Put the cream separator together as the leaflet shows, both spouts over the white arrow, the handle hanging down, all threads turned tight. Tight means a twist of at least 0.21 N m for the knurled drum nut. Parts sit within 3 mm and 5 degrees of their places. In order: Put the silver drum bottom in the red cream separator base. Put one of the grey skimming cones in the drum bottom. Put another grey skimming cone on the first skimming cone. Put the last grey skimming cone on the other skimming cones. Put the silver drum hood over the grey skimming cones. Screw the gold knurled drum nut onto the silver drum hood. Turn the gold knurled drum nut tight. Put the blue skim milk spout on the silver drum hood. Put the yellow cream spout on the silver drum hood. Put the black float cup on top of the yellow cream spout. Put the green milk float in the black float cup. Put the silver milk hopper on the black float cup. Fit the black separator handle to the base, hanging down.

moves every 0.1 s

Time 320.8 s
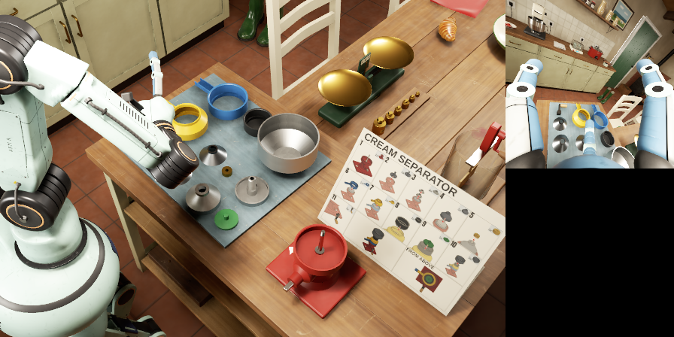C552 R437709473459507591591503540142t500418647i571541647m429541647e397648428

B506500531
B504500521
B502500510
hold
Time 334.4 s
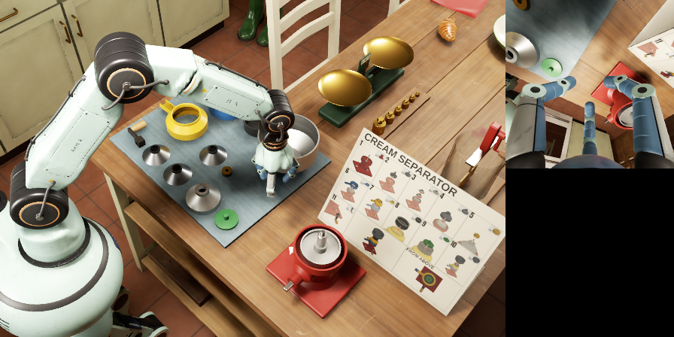C552 R511779461501600499577499437048t500468647i528516647m473516646e440668444

R470516541
R470516541501500501500
R471517541
R471518541
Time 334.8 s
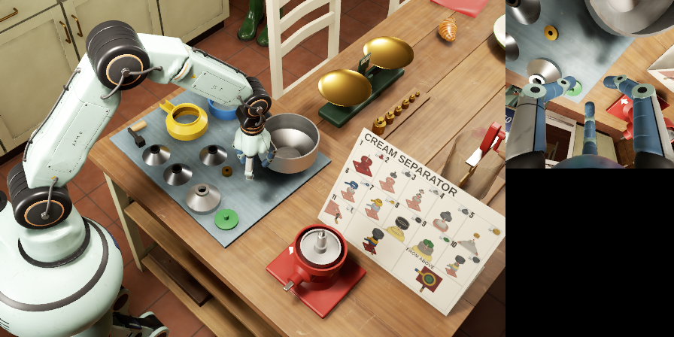C552 R499786477500600499577499437048t500468647i528516647m473516646e436668452

R470517541501500500500
R470516542
R469517542
R470517541
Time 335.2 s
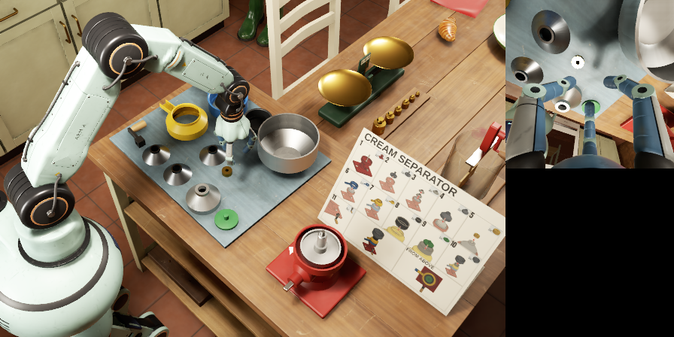C552 R484794498501600499577499437048t500468647i528516647m473516646e433670462

R470517541
R470517541
R474517536
R478516530501500501500
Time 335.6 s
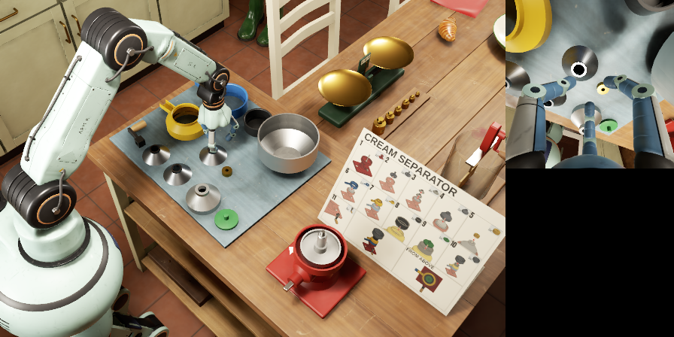C552 R471802515501600499577499437048t500468647i528516647m473516646e430675473

R487515518
R495513507
R499507501
hold
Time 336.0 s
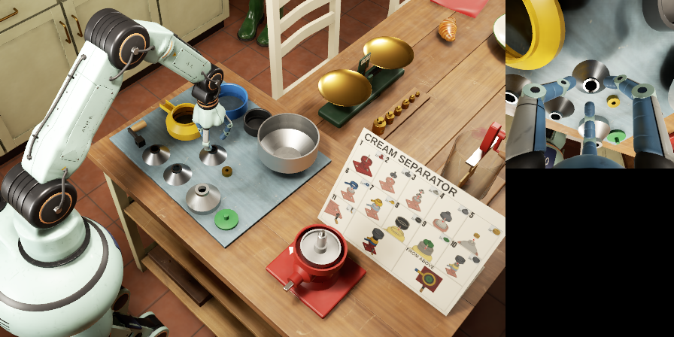C552 R467807520500600500577500437048t500468647i528516647m473516646e430679477

hold
R500500500
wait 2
R500500497
R500500495
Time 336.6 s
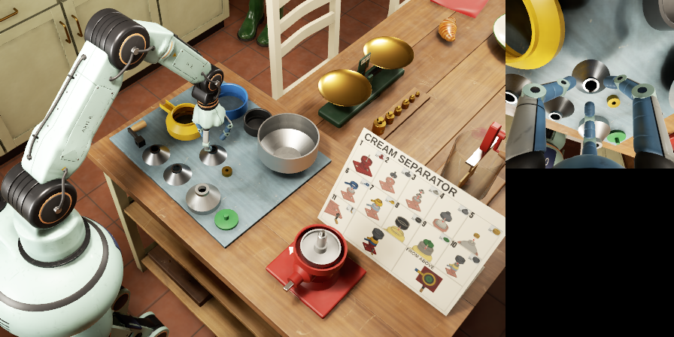C552 R467807520500600500577500437048t500468647i528516647m473516646e430678476

R501500495
R501500496
hold
R500500499
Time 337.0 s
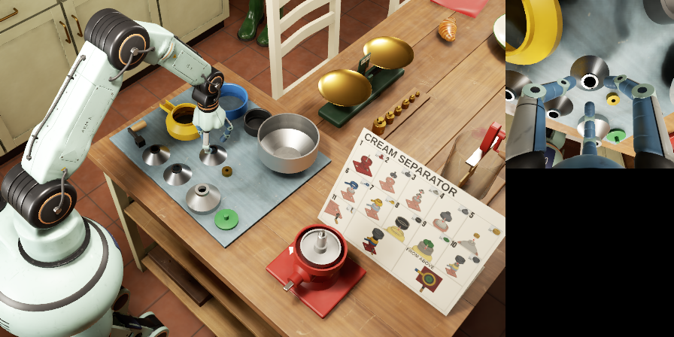C552 R468807518500600500577500437048t500468647i528516647m473516646e430678476

hold
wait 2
R500505500
R500511500
R500515500
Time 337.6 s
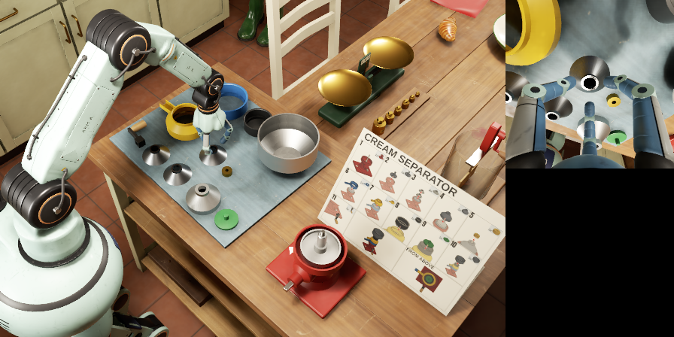C552 R468810518500600500577500437048t500468647i528516647m473516646e431679476

R500516500t500506500i495497500m505497500
R500513500t500512500i490494500m510494500
R500509500t500512500i490494500m510494500
Rt500503499i497498499m503498499
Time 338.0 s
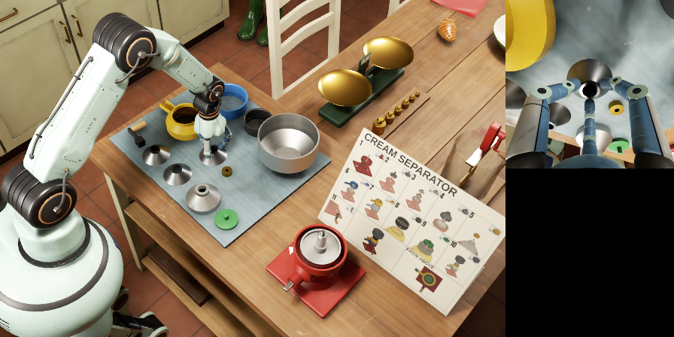C552 R468815518500600500577500437031t500477647i521512647m480512647e433683478

Rt500506497i492495496m508496496
Ri493496497m507496497
Rm507496497
R500501500t500504499i494497498m506497498
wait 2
R500500500
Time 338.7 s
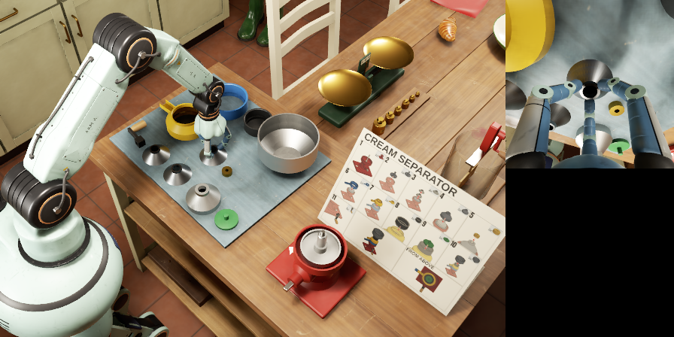C552 R468815518500600500577500437028t500478646i520511646m481511646e433683479

R500499500
R500497500t500505498i493496497m507496497
R500494500t500506498i492495497m508496497
R501486498t500507497i491495496m509495496
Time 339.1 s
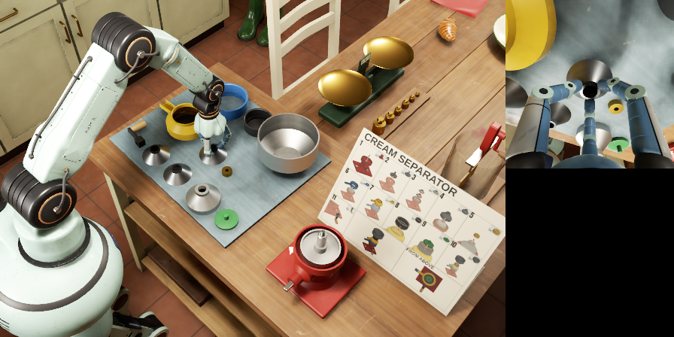C552 R468813517500600500577500437027t500479646i519511646m481511646e433682478

R504479495t500508497i490494496m510494496
R511475484i489494495
R520474473
R525477466
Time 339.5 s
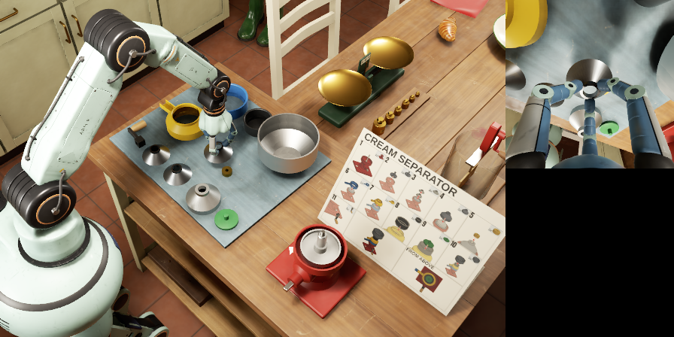C552 R474802509500600500577500437027t500479646i519511646m482511646e432675471

R529479462
R529480461
R529479461t500508497m510493495
R528480461
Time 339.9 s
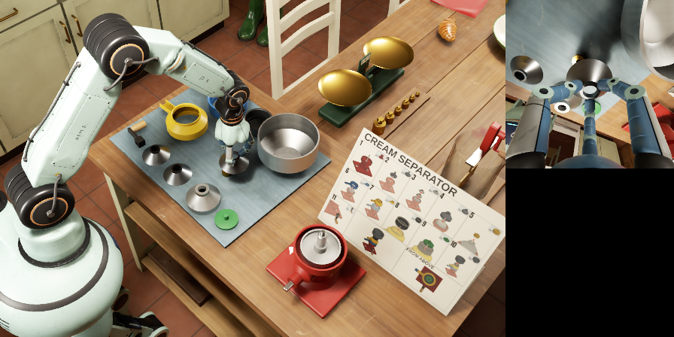C552 R487793492500600501577501437027t500479646i519511646m482511646e434670460

R529480461t500509496i487493494m512492494
R529481462t500508497i489494495m511494495
R529480462t500509496i487493494m512493494
R529480461t500511495i486492493m514492493
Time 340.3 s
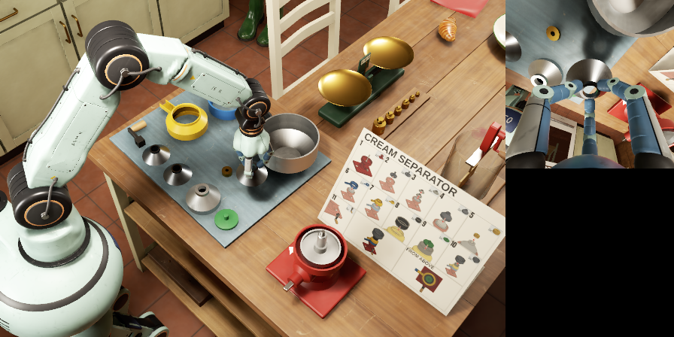C552 R499785475499600501577501437026t500479646i519511646m482510646e436668451

R529480461t500509496i487493494m512493494
R529480460t500510496i486492493m514492493
R528480461t500509497i487493494m512492494
R529480461t500508497i489494495m510493495
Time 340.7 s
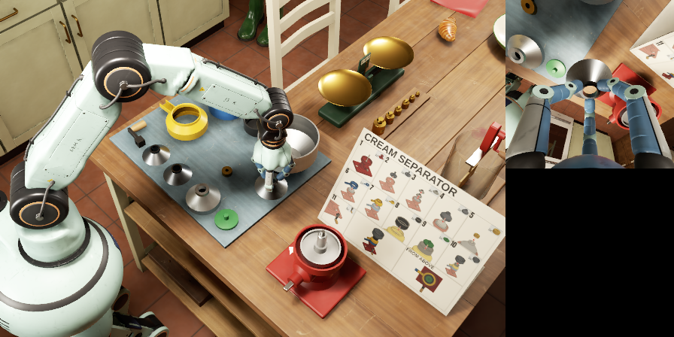C552 R512776458499600501577501437026t500479646i519511646m482510646e439667443

R529480461t500507497i490495495m510494495
R529480461499500499500t500508497i489494495
R529480461i490494495
R529482461
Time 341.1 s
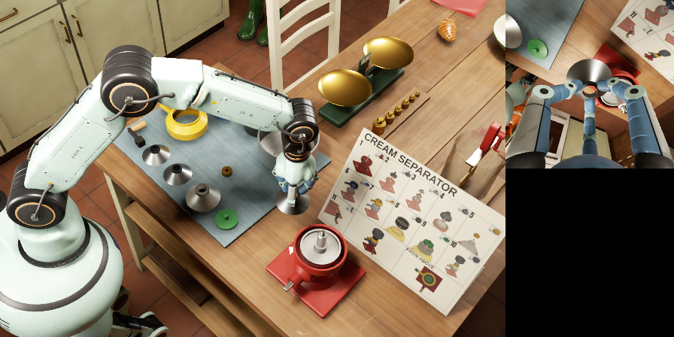C552 R525767441500600500577500437026t500479646i519511646m482510646e445670435

R529484460
R529491460i489494495m510493495
R529498461i490495495m510494495
R523510470t500509496i488494494m511493494
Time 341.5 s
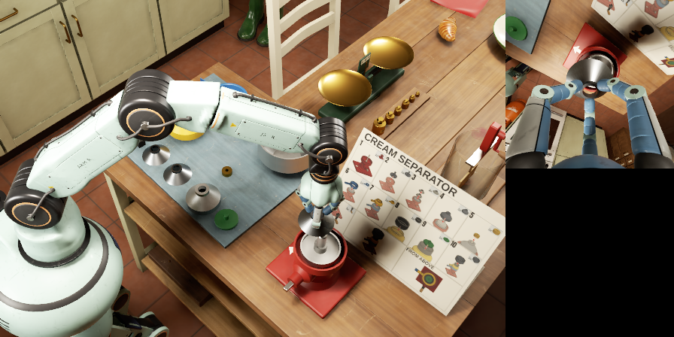C552 R538764424500600500577500437026t500479646i519511646m482510646e453677427

R514518482t500510495i487493493m513492493
R507518492t500509496i488493494m511493494
R502515498t500507497i490494495m510494495
R500508500
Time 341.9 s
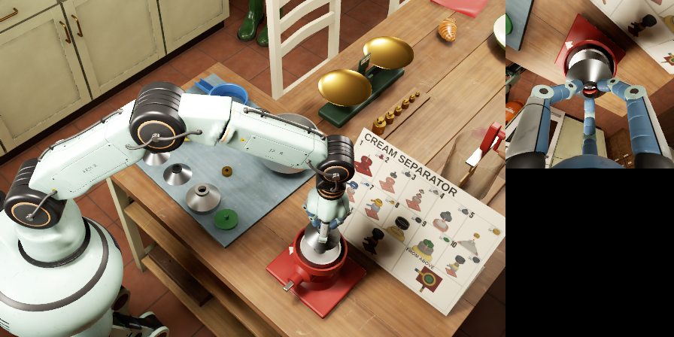C552 R541772420500600500577500437026t500479646i519511646m482510646e458682425

hold
hold
hold
hold
R500505500498500499500
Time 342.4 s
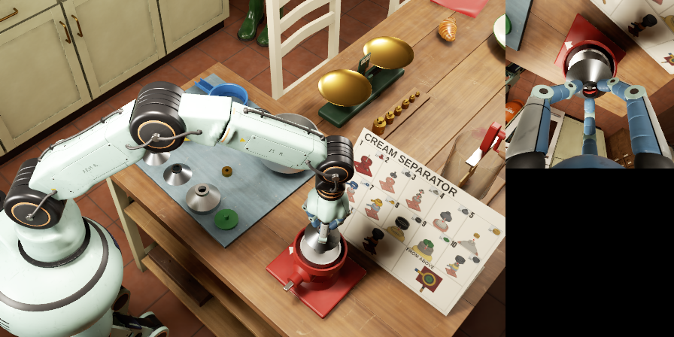C552 R541772420501600500577499437026t500479646i519510646m482510646e458682425

R500510501497500498500
R500515501497500498500
R500518500
R500520500
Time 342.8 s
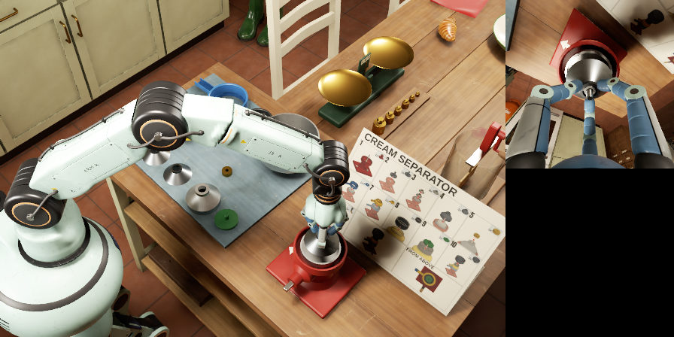C552 R541779421502600496577496437026t500479646i519510646m482510646e458683426

R500519500
R500515500
R500511500
R500509500
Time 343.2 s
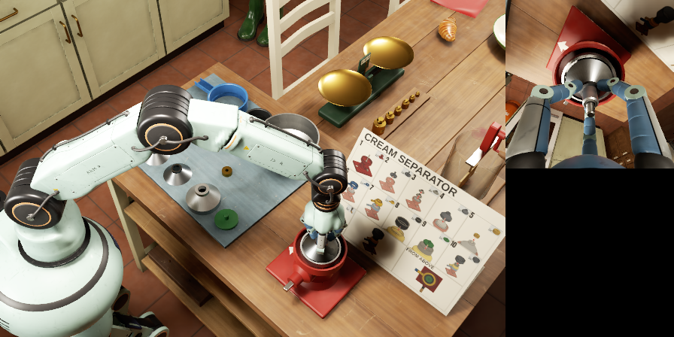C552 R541786421502600496577496437026t500479646i519510646m482510646e460686426

R500507500
R500504500
Rt500508497m510493495
Rt500510496i488494494m512492494
Rt500511495i486493493m514491493
Rt500509497i489494495m511493495
R500501500t500503499i496498499m504498499
Rt500499500i501501500m499501500
R500500500t500497500i503502500m497502500
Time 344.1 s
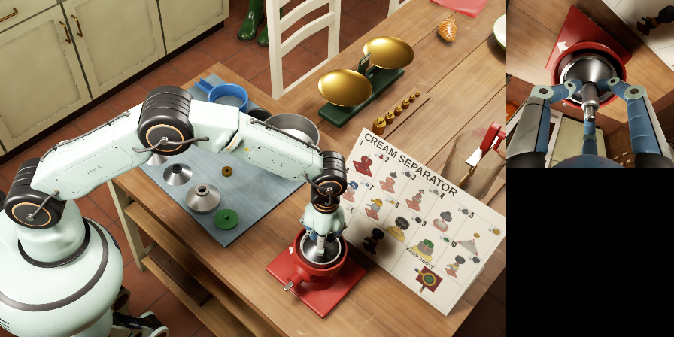C552 R541787421503600496577496437028t500479646i520511646m481511646e461686426

Rt500495500i505502500m495502500
Rt500491500i507504500m492504500
Ri505503500m494504500
hold
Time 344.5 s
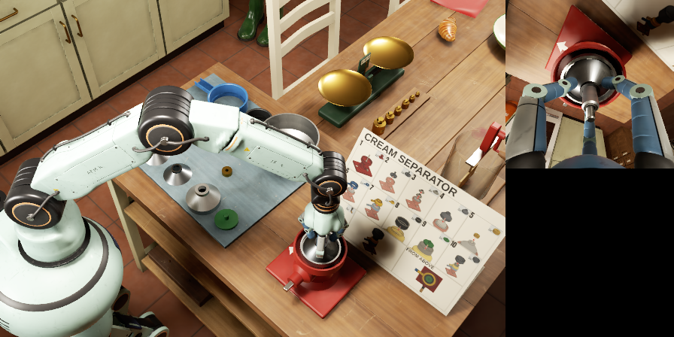C552 R541787421503600496577496437044t500470646i526514646m474515646e461686426

R500499500i501501500
R500493500m499500501
R500483500
R499470500t500500501
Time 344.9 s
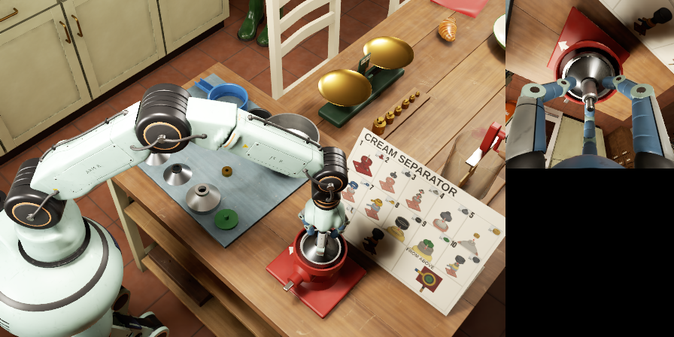C552 R541781421503600496577496437046t500469646i526515646m473515647e460685426

R497462501t500499501i501501501m500501500
R487465510
R476474520
R467489527501499501500
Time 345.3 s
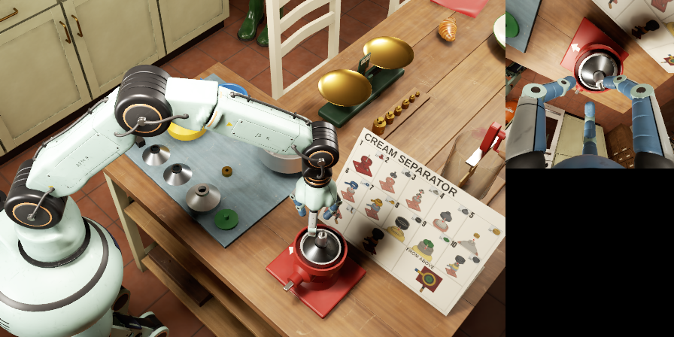C552 R533768426503600497577495437048t500468647i527516647m473516647e452675429

R463502531
R462511532501499501500
R462514532
R461516533500499501500
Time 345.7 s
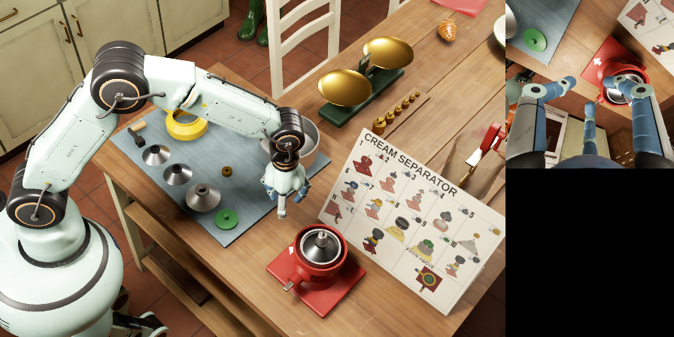C552 R516773441502600497578496438048t500468647i528516647m473516647e441667435

R461516532
R462516532501499501500
R463516531
R462516532501499501500
